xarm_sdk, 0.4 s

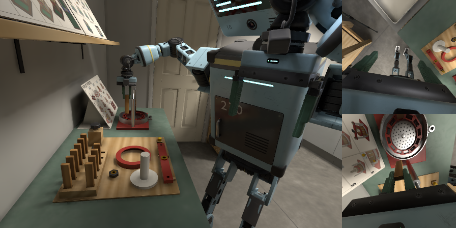R 202 -677 201, 0 0 -100, -82 58 0, 23. L 402 159 383, 0 0 -100, 0 -100 0, 110. Base. Camera 760 266 494, -67 -66 -34, -72 69 8
right.set_servo_cartesian([201.8, -676.6, 200.8, 180.0, 0.2, -125.1])
right.set_gripper_position(177)
left.set_servo_cartesian([401.9, 158.7, 383.3, -179.9, 0.1, 0.0])
left.set_gripper_position(850)
base.move(0.0, 0.0, 0.0)

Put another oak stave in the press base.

right.set_servo_cartesian([152.8, -672.1, 173.6, 179.4, 0.4, -125.4])
right.set_gripper_position(0)
left.set_servo_cartesian([401.8, 159.0, 383.8, -179.9, 0.1, 0.0])
base.move(0.0, 0.1, 0.0)
